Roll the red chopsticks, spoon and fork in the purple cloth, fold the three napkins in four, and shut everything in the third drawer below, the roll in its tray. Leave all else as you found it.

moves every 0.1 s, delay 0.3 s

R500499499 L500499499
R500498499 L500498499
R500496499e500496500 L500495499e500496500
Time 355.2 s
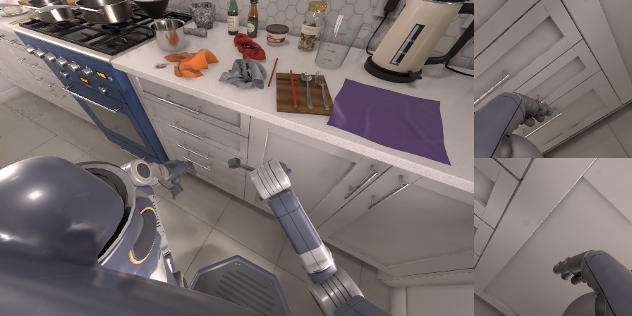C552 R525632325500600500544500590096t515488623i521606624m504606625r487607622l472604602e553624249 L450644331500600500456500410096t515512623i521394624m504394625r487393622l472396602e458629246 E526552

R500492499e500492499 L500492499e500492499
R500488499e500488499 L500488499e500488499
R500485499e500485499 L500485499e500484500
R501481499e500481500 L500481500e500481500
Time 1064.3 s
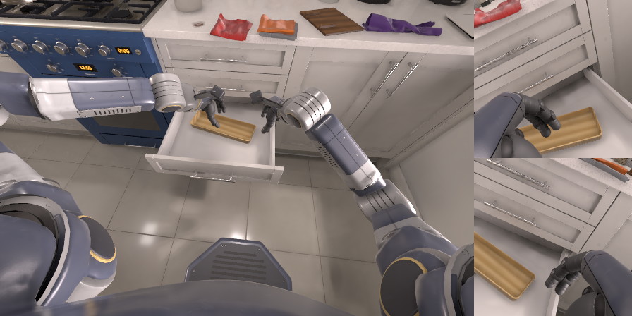C557 R522608354474596513517491598049t515515625i524579626m507579625r490541566l479539560e586603283 L483608361529596504483509402050t515486624i524421626m506421626r490460566l479461560e395539300 E506557

hold
R500498499 L500498499
R500494499e502492502 L500494499e501495501
R500489499e502487501 L500489499e501489501
R500484499e500483500 L500484499e501485501
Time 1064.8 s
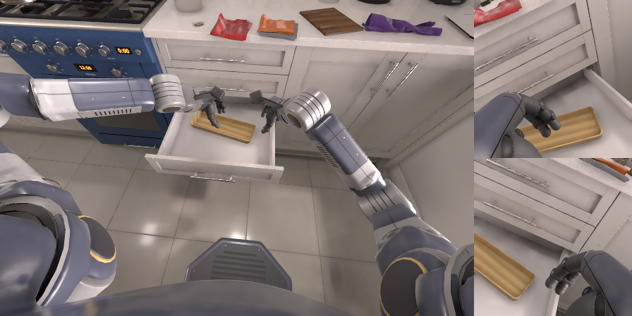C557 R522608354474596513517491598049t515515625i524579626m507579625r490541566l479539560e586603283 L483608360529596503483509402050t515486624i524421626m506421626r490460566l479461560e395539300 E506557

R500480499e499481500 L500480498e501481501
R500476499e499478502 L500476499e501478500
R500474499e500477504 L500473499e501477500
R500477499e500479502 L500477499e501480500
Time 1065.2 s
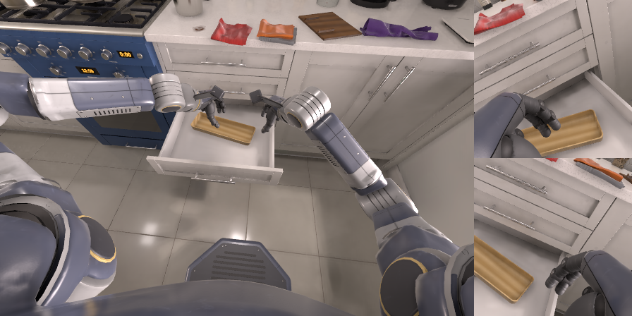C557 R522607354474596513517491598049t515515625i524579626m507579625r490541566l479539560e586603283 L483608360529596504483509402050t515486624i524421626m506421626r490460566l479461560e395540300 E506557

R501480499e500480500 L501480499e501481501
R501480499e500480500 L501481499e501481502
R500481499e499480500 L500481499e501481501
R500480499e499480500 L500480499e500481501
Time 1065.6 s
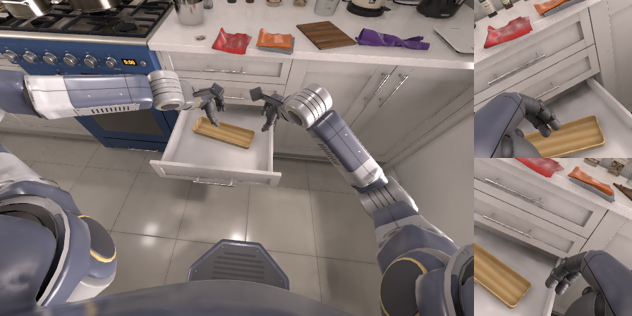C557 R522606354474596513517491598049t515515625i524579626m507579625r490541566l479539560e586602284 L483606360529596504483509402050t515486624i524421626m506421626r490460566l479461560e395539299 E506557

R500479499e499479501 L500478499e501480501
R500479499e499479501 L500479499e501480501
R500479499e499479501 L500479499e501480501
R501480499e500480500 L500480499e501481501
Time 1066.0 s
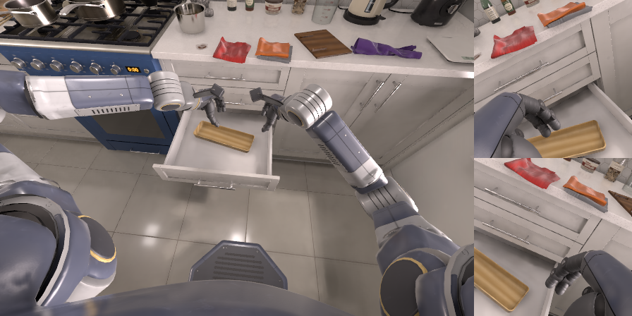C557 R522606354474596513517491598049t515515625i524579626m507579625r490541566l479539560e586603284 L483606360529596504483509402050t515486624i524421626m506421626r490460566l479461560e395539299 E506557

R501481499e500481500 L500481499e501482501
R500480499e499481501 L501480499e501482501
R500481499e499481500 L501481499e501482501
R500481499e500480500 L500481499e501482501
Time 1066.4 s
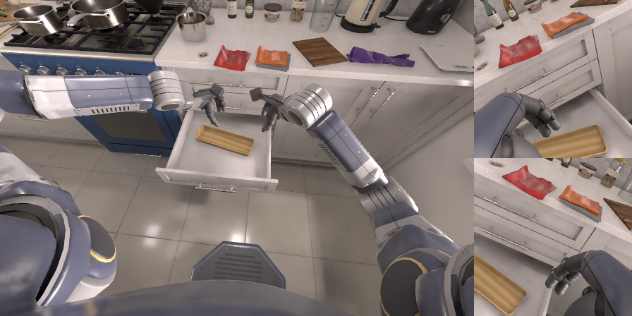C557 R522606354474596513517491598049t515515625i524579626m507579625r490541566l479539560e586602284 L483606360529596504483509402050t515486624i524421626m506421626r490460566l479461560e395538299 E506557

R501480499e500480500 L500480499e500481501
R500479499e499480500 L500479499e501481501
R500480498e499480500 L500479499e501481501
R500480498e500480500 L500480498e501481501
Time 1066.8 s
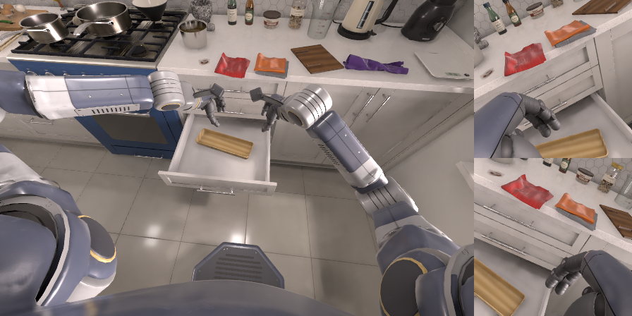C557 R522606354474596513517491598049t515515625i524579626m507579625r490541566l479539560e586603284 L483606360529596504483509402050t515486624i524421626m506421626r490460566l479461560e395539299 E506557

R501481499e500480500 L501481498e501482502
R501484499e500482498 L501484499e501484502
R500490499e499487498 L500490499e501489503
R500495499e499494499 L500495499
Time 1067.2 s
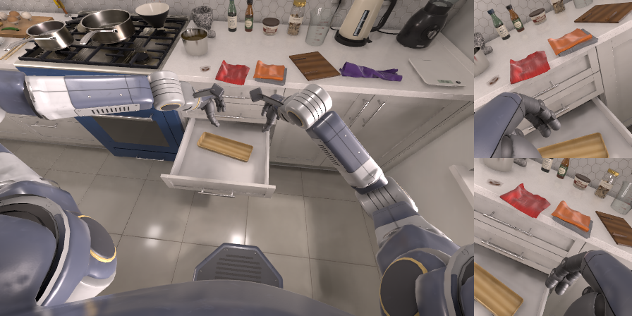C557 R522606354474596513517491598049t515515625i524579626m507579625r490541566l479539560e586603284 L483606360529596504483509402050t515486624i524421626m506421626r490460566l479461560e395539299 E506557

hold
hold
hold
hold
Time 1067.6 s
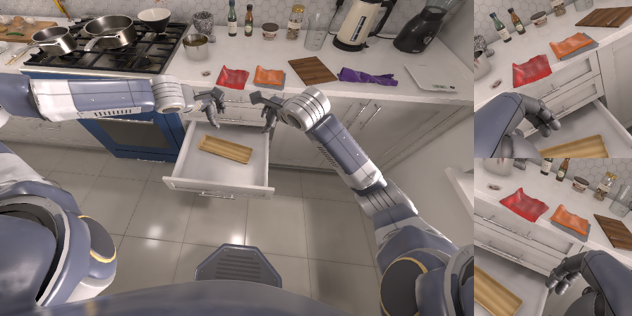C557 R522608354474596513517491598049t515515625i524579626m507579625r490541566l479539560e586603283 L483608360529596503483509402050t515486624i524421626m506421626r490460566l479461560e395539300 E506557

hold
Le499508501
Le495519500
Le495524500
hold
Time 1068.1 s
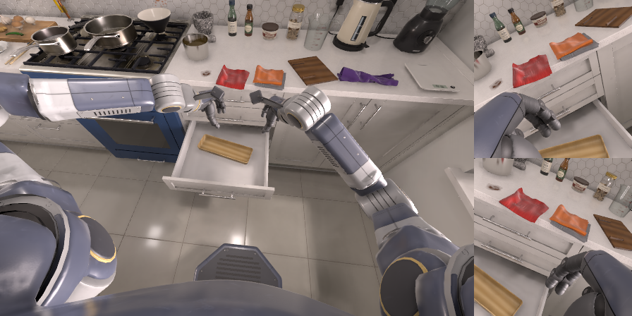C557 R522608354474596513517491598049t515515625i524579626m507579625r490541566l479539560e586603283 L483608360529596504483509402050t515486624i524421626m506421626r490460566l479461560e395539300 E506557

hold
hold
hold
B501498500
